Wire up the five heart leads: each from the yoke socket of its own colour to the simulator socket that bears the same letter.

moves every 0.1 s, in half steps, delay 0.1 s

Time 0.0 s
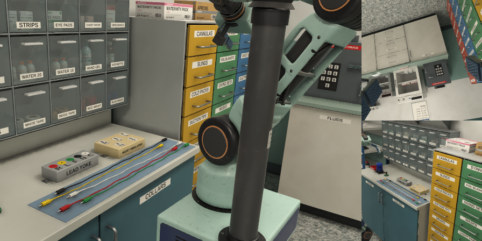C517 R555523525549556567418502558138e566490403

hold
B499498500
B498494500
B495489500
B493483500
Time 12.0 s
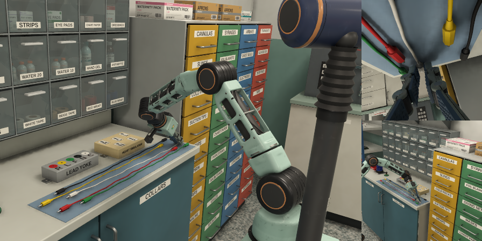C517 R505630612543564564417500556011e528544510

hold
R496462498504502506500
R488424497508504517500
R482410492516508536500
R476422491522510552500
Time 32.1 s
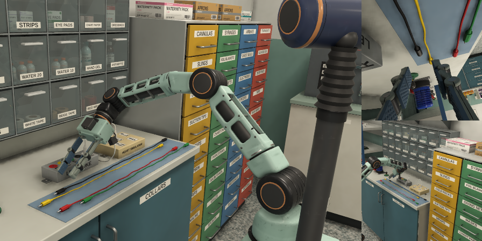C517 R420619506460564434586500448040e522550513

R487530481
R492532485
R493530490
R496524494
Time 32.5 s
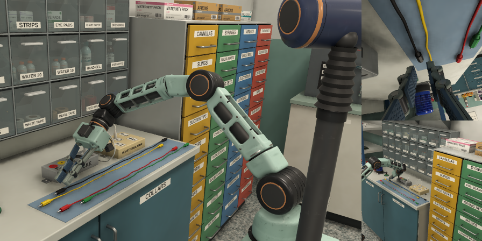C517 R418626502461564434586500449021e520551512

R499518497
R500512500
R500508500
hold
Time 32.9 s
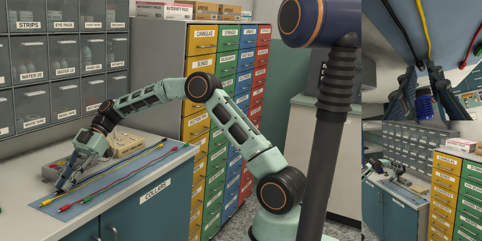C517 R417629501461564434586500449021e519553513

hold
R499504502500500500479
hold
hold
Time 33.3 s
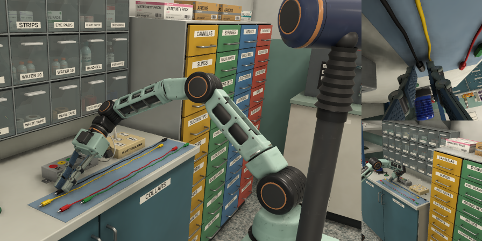C517 R418630501461564434586500449020e519553513

hold
hold
hold
hold
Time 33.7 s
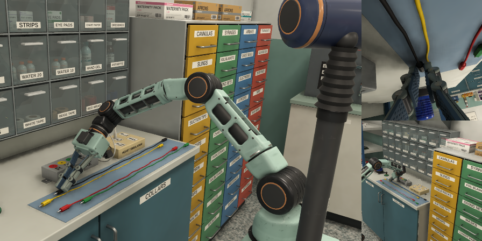C517 R418630501461564434586500449012e519553513

hold
R500466504506498507500
R500430509515496516500
R506416511528492531500
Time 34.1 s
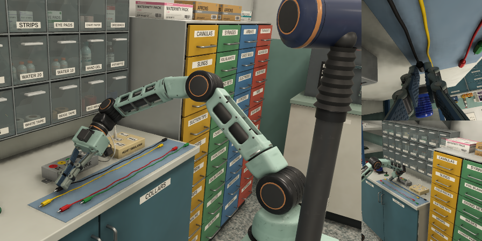C517 R417625502459564435587505450011e520552513

R507428514540488541500
R507438519546486544500
R506442525552486540500
R506446529555486534500
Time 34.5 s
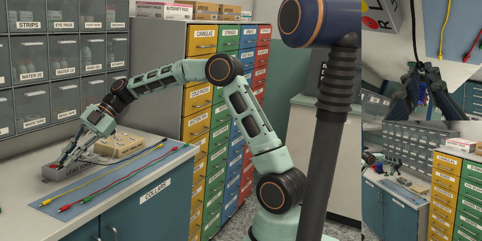C517 R419610505444567451583544466012e532538505

R505450536559484530500
R504454539561482524500
R504460544561482520500
R504462548564482515500
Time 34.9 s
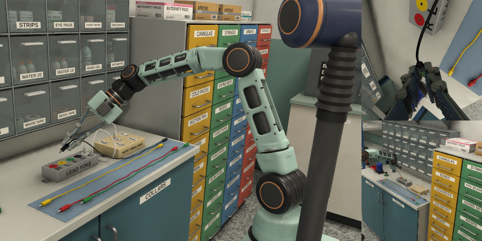C517 R420599513433570475572569502012e542529496

R502466552565482508500
R500470555564480501500
R501474558563480497500
R502480561564480490500
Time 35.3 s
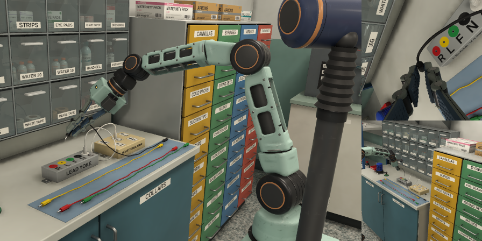C517 R420592525432573499565561545012e546526490

R502488563562478485500
R499502564560476480500
R500520562556478475500
R499548548547482476500
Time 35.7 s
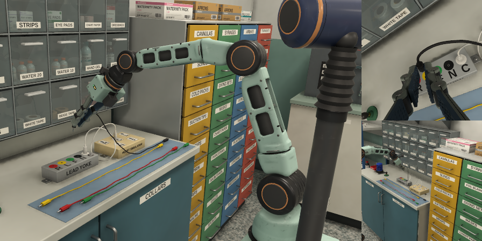C517 R420591539439576523559525577012e543526488

R500576533537484478500
R499582517521492488500
R500572504
R502552501500500500500
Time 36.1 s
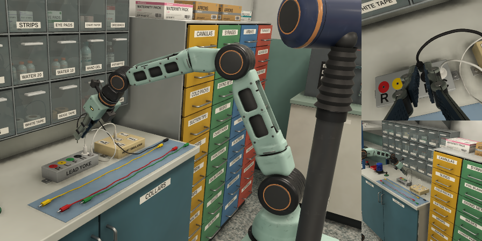C517 R420606546446576535553499585012e536529488

R503536499
R503518499
hold
hold
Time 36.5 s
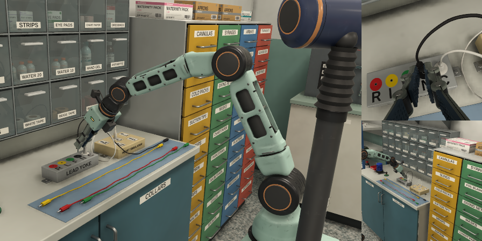C517 R420612545446576535553499585012e534530488

R497510501
R497518501501500498500
R500520500
R501516498
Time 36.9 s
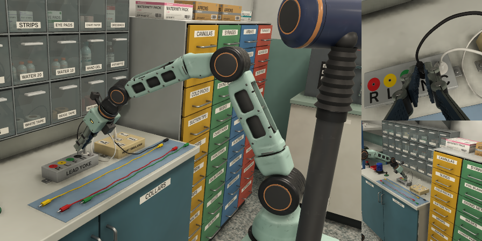C517 R420615546446577535553498585012e533531489

R501514498
R500514500
R500508500
R500506500
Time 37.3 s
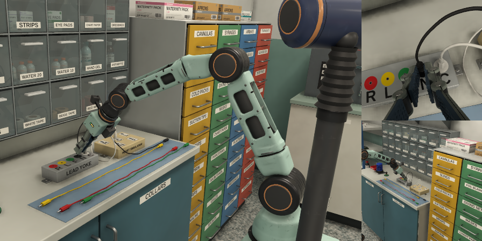C517 R420617545446576535553498585012e532531489

hold
hold
R500518500500500500500
R500530500502500501500
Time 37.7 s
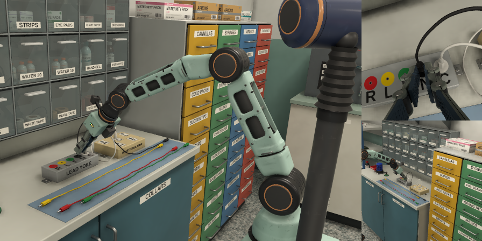C517 R420617545446576535553498585012e532531488

R500536500502500501500
R503542499500500500500
R503544499
R503540499
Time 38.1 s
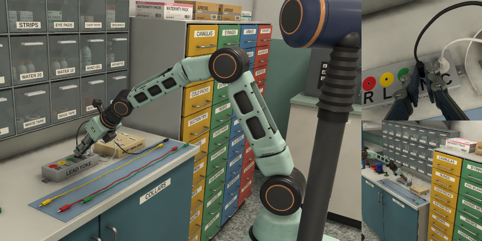C517 R420619545442573537553498585012e532531487

R503520499493500490500
R503508499493500488500
R503500499
R503494499
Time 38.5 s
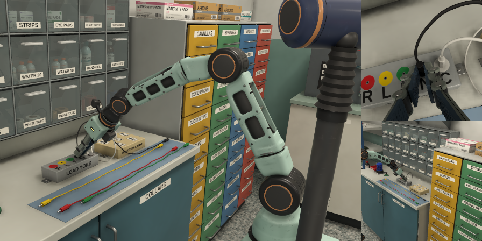C517 R420620545445576535552498585012e532531488

R503492499499500497500
hold
hold
hold
R503496499500500500511
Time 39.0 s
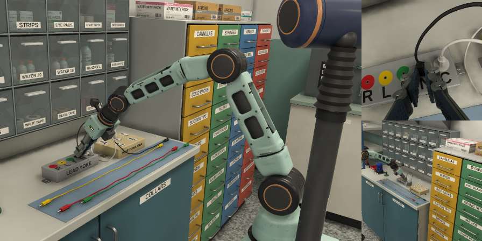C517 R420620545446577535552498585012e531532489

R505492498
R522468486
R544436472
R567400456504500500500
R571394456508496497526
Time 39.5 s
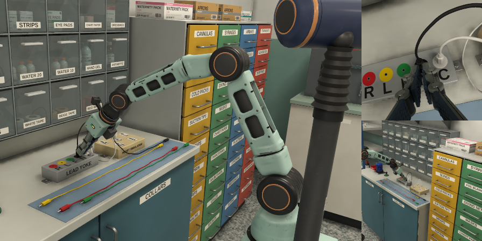C517 R422619545447578534552498585005e536529487

R568420472521490483500
R578426494537482473516
R578450528545478466500
R578476561546476458508
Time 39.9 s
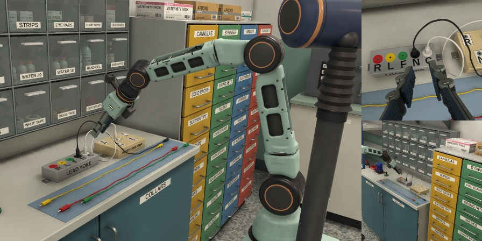C517 R438597537450576541547484587028e553521476

R574494579543476452500
R569500583540478448500
R563502587534478445500
R557506586531480444500
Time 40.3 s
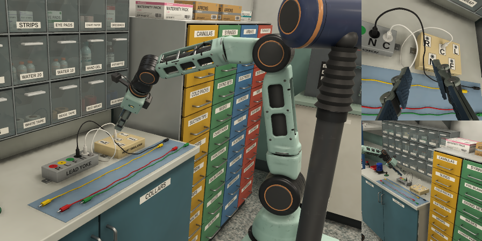C517 R454592550464573558519445581040e557520475

R556510588525480441500
R551510588520482439500
R548512591516482437500
R544516589512482437500
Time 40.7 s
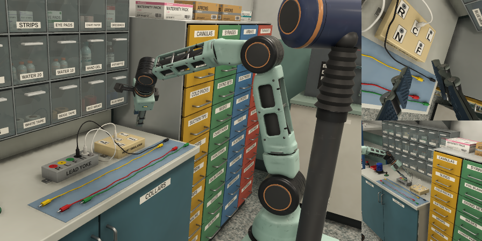C517 R468593571489570570474430566040e550523480

R541522586506484436500e449530556
R540528585499484436500
R537538586493484435500
R533546580490484438500
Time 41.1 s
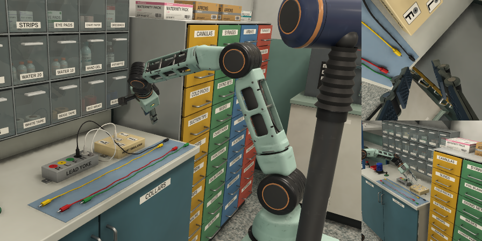C517 R478598591513567573435450558040e538529492

R531554574486486440500
R528558566484488448500
R525558554488492465500
R523554541493496481500
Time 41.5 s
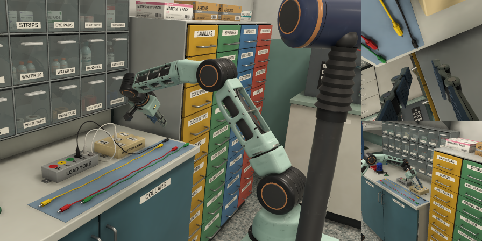C517 R484607605533565569417486554040e526543507

R518540528499498493500
R511528519501498498500
R504514506
hold
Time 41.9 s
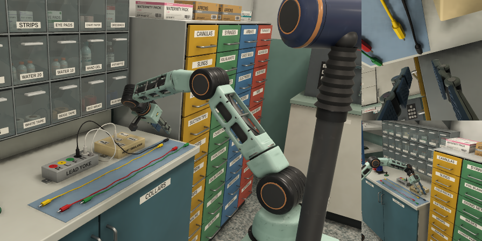C517 R488618614540563567414500552040e523549512

R498500499
hold
R501502503500500500489
R505510509
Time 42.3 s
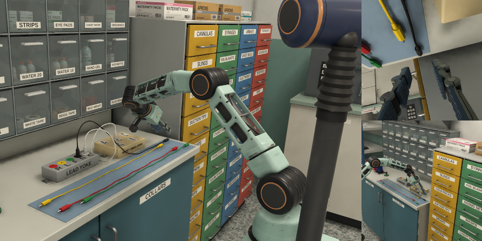C517 R488619615540563567414500551040e523549512

R510522516500502500481
R511530519
R508532515
R507530510
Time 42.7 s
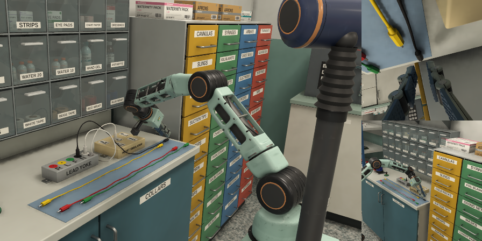C517 R490624618541563567415500552021e522551514

R505524504
R502518501
R500512500
R499506502
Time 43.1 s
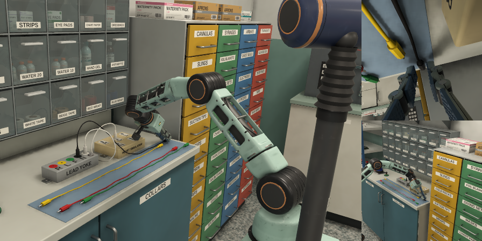C517 R491629619540563567415500552021e521553516

R499502502
R500500500
R501500498500500500479
hold
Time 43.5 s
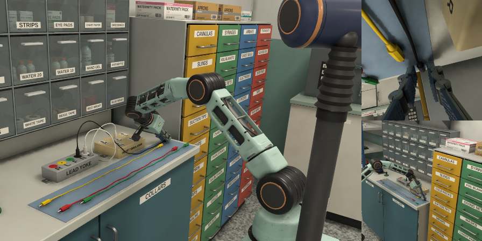C517 R491630619540563567415500552021e521553516

hold
hold
hold
hold
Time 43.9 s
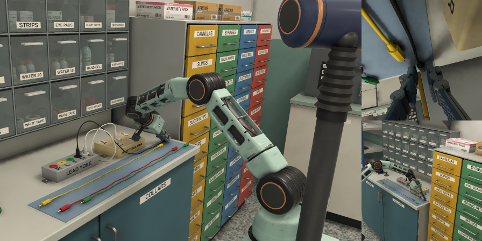C517 R491630619540563567414500552013e521553516

hold
hold
hold
hold
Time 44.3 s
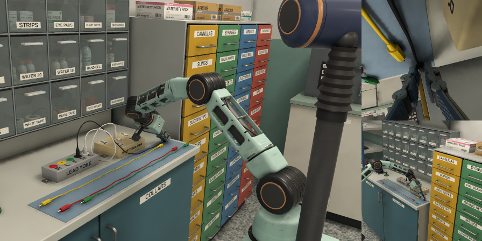C517 R491630619540563567414500552012e521553516

R497462496503502508500
R493424492507504519500
R490414484513508537500
R487426481517512552500
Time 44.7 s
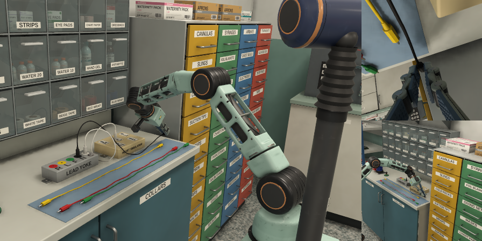C517 R489619617535564569416489553012e524549513

R483434474515514562500
R479440470511514565500
R471448467506516567500
R467450462500516566500
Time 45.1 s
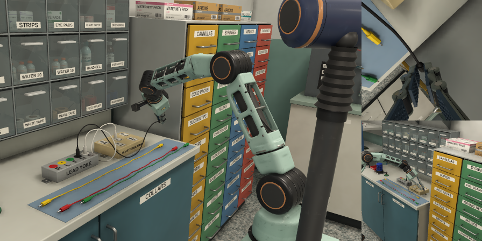C517 R486605612511567573438447558012e536535503

R463456461494516565500
R461460460489518566500
R457466460482520562500
R453470458476520560500
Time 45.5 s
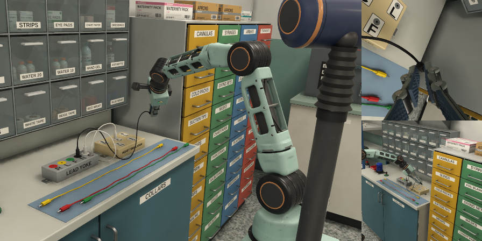C517 R477596603486570570479429567012e546527494

R452474457472520560500
R450476457467520555500
R445482457462522553500
R441490457457524548500
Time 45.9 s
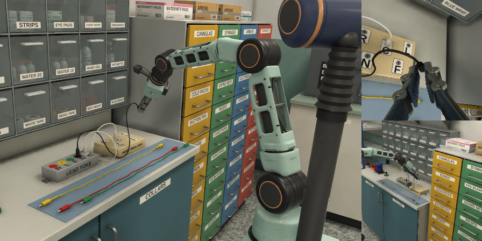C517 R466590593464574557519446582012e552525492

R439502456453524544500
R440518459451524539500
R451548468457520531500
R463574476466516521500
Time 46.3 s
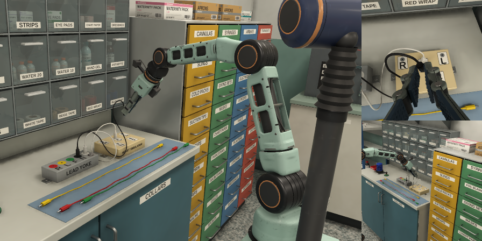C517 R455591585451577541544482588012e551526496

R480584486480510510500
R492574494494502504500
R499552497
R503536499500500500500
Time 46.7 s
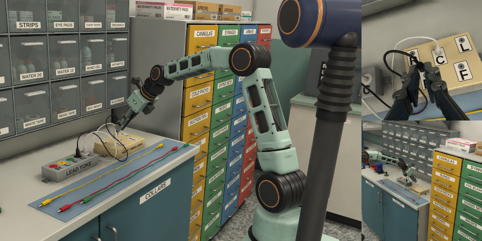C517 R449609581446578532552501585012e548529501

R502518501
R500506500
hold
hold
R500510500
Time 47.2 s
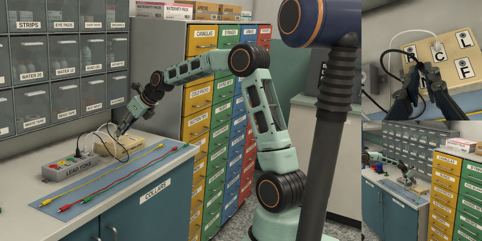C517 R449612581446578532552502585012e548530503

R500520500
R498520499
R501514498499500502500
R501514498
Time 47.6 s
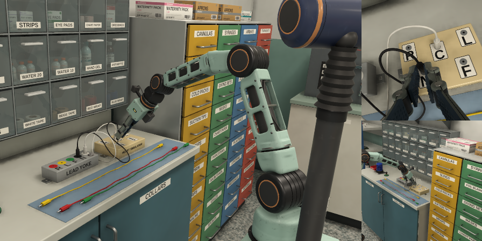C517 R449615581446578532552502585012e548530503

R500514500
hold
hold
R500516500500500500500
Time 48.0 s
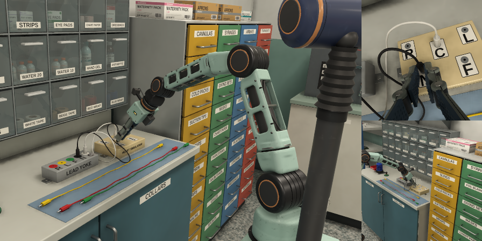C517 R449617581445577532552502585012e548531504

R500528500502500501500
R500534500501500503500
R501538498499500502500
R501534498
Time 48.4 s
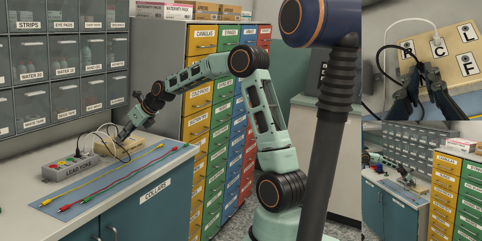C517 R449620581443575533552502585012e548531505

hold
R500522500493500492500
R500508500492500489500
R500500500
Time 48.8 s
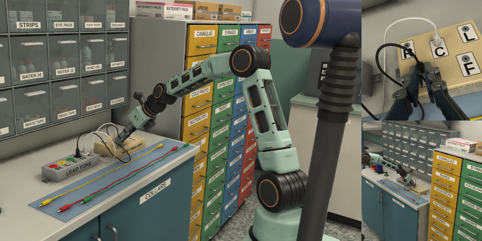C517 R449620581442574534552502585012e549531505

R500494500
R500494500499498497500
hold
R501494498500500500500
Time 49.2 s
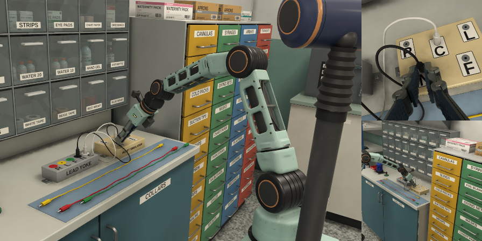C517 R449620581446578531552502585012e547531505

hold
R501494498500500500511
R501496498
R506496496
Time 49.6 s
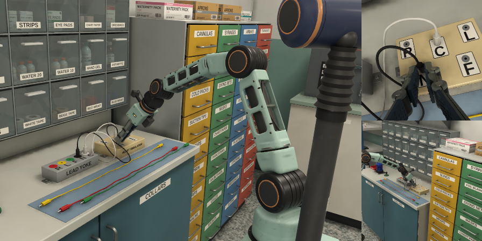C517 R449619581446578531552502585017e547531505

R521478488
R539446478
R555420468504498500500
R561414464511496494500
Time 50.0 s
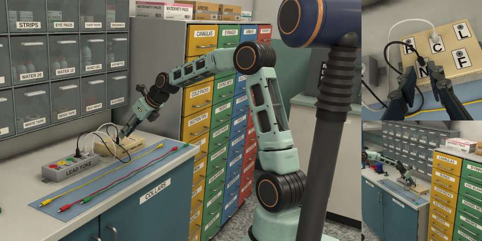C517 R455611578445578532552501586023e551528500

R557420467526488483500
R552434474540478472505
R553454490546476464500
R557466505546476460511
